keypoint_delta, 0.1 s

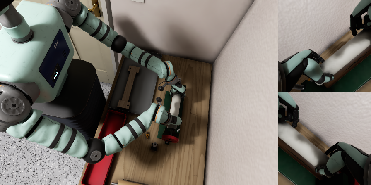R 189 907 280, 3 99 15, 97 0 -23, 24, tips 13 15 105, 13 65 105, 5 37 55. L 222 907 420, -3 99 -16, -97 1 23, 24, tips 13 -15 104, 12 -65 105, 5 -37 55. Base. Camera 1795, 2 90 44, 100 -2 0

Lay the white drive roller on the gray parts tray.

R500493500514500496485500503t505541482i506459481m500501498 L500493500514500496485500503t504461484i507543481m500500498 B500500500
